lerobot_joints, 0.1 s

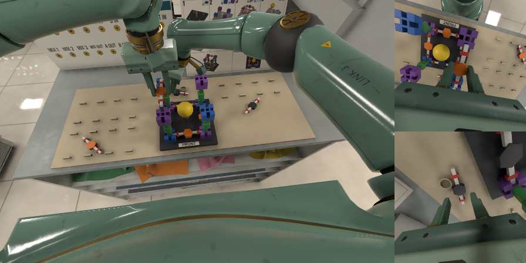R joints 92 -2 -113 48 128 -68 172, 585 32 933, 8 23 -97, -95 30 -1, 44. L joints 98 22 -87 100 136 -116 -62, 426 58 1076, -8 0 -100, -2 100 0, 28. Torso joints 371. Base. Camera 119 -7 1389, 48 -5 -88, -11 -99 0
{"right_j1.pos": 92.4, "right_j2.pos": -2.3, "right_j3.pos": -113.4, "right_j4.pos": 47.9, "right_j5.pos": 128.5, "right_j6.pos": -67.7, "right_j7.pos": 172.0, "right_grip.pos": 40, "left_j1.pos": 97.6, "left_j2.pos": 22.4, "left_j3.pos": -86.7, "left_j4.pos": 100.2, "left_j5.pos": 135.8, "left_j6.pos": -115.9, "left_j7.pos": -62.0, "left_grip.pos": 26, "t1.pos": 370.8, "forward.pos": 0.0, "left.pos": 0.0, "turn_left.pos": 0.0}

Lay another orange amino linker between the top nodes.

{"right_j1.pos": 90.2, "right_j2.pos": -3.0, "right_j3.pos": -113.4, "right_j4.pos": 45.8, "right_j5.pos": 127.3, "right_j6.pos": -66.6, "right_j7.pos": 170.5, "right_grip.pos": 40, "left_j1.pos": 97.2, "left_j2.pos": 22.6, "left_j3.pos": -86.7, "left_j4.pos": 100.6, "left_j5.pos": 135.5, "left_j6.pos": -115.8, "left_j7.pos": -62.4, "left_grip.pos": 0, "t1.pos": 370.8, "forward.pos": 0.1, "left.pos": -0.2, "turn_left.pos": 0.0}
